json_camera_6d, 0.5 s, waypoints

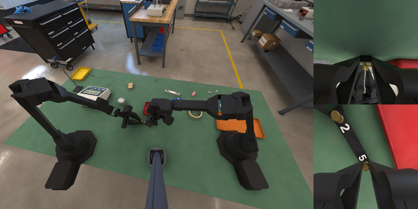R -11 115 684, 1 57 82, 51 -71 49, 11. L -116 115 705, 82 41 39, 13 -81 56, 19. Head 0 55. Camera 1508, 0 -57 -82
{"right": {"position": [-0.011, 0.115, 0.684], "rotation": [-0.860, -0.413, 0.299, 0.510, -0.709, 0.487], "gripper": 0.011}, "left": {"position": [-0.116, 0.115, 0.705], "rotation": [-0.553, 0.411, 0.725, 0.134, -0.814, 0.565], "gripper": 0.019}, "head": [0.000, 0.960]}

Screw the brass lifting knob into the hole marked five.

{"right": {"position": [-0.011, 0.115, 0.684], "rotation": [-0.648, -0.621, 0.441, 0.762, -0.537, 0.363], "gripper": 0.001}, "left": {"position": [-0.116, 0.115, 0.705], "rotation": [-0.554, 0.410, 0.724, 0.134, -0.815, 0.564], "gripper": 0.009}, "head": [-0.001, 0.960]}
